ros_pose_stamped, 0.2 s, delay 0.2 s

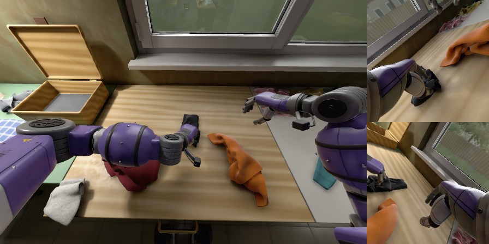R 471 -263 932, 16 8 -98, 87 46 18, 40, tips 15 19 124, 21 74 126, 4 74 125, -12 75 122. L 432 -34 802, 17 -7 -98, -90 40 -18, 6, tips 16 -39 124, 21 -59 126, 4 -59 125, -13 -53 122. Base. Head 0 53. Camera 165 0 1293, 61 0 -79, 0 -100 0
right_pose: {position: {x: 0.4705, y: -0.2629, z: 0.9321}, orientation: {x: 0.515, y: 0.852, z: 0.076, w: 0.046}}
right_gripper: {position: 0.0403}
right_thumb: {thumb_x: 0.0150, thumb_y: 0.0190, thumb_z: 0.1245}
right_index: {index_x: 0.0213, index_y: 0.0743, index_z: 0.1255}
right_middle: {middle_x: 0.0040, middle_y: 0.0741, middle_z: 0.1255}
right_ring: {ring_x: -0.0124, ring_y: 0.0749, ring_z: 0.1218}
left_pose: {position: {x: 0.4319, y: -0.0340, z: 0.8021}, orientation: {x: -0.540, y: 0.837, z: -0.077, w: 0.049}}
left_gripper: {position: 0.0056}
left_thumb: {thumb_x: 0.0159, thumb_y: -0.0387, thumb_z: 0.1244}
left_index: {index_x: 0.0207, index_y: -0.0592, index_z: 0.1258}
left_middle: {middle_x: 0.0037, middle_y: -0.0594, middle_z: 0.1253}
left_ring: {ring_x: -0.0130, ring_y: -0.0530, ring_z: 0.1216}
base: {forward: 0.0000, left: 0.0000, turn_left: 0.000}
head: {pan: 0.000, tilt: 0.919}

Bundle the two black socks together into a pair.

right_pose: {position: {x: 0.4709, y: -0.2631, z: 0.9319}, orientation: {x: 0.515, y: 0.852, z: 0.076, w: 0.046}}
right_gripper: {position: 0.0404}
right_thumb: {thumb_x: 0.0150, thumb_y: 0.0191, thumb_z: 0.1244}
right_middle: {middle_x: 0.0040, middle_y: 0.0739, middle_z: 0.1256}
right_ring: {ring_x: -0.0123, ring_y: 0.0746, ring_z: 0.1211}
left_pose: {position: {x: 0.4106, y: -0.0305, z: 0.8147}, orientation: {x: -0.559, y: 0.827, z: -0.049, w: 0.029}}
left_gripper: {position: 0.0000}
left_thumb: {thumb_x: 0.0168, thumb_y: -0.0520, thumb_z: 0.1198}
left_index: {index_x: 0.0202, index_y: -0.0497, index_z: 0.1228}
left_middle: {middle_x: 0.0039, middle_y: -0.0544, middle_z: 0.1236}
left_ring: {ring_x: -0.0120, ring_y: -0.0520, ring_z: 0.1216}
base: {forward: -0.0002, left: 0.0002, turn_left: 0.000}
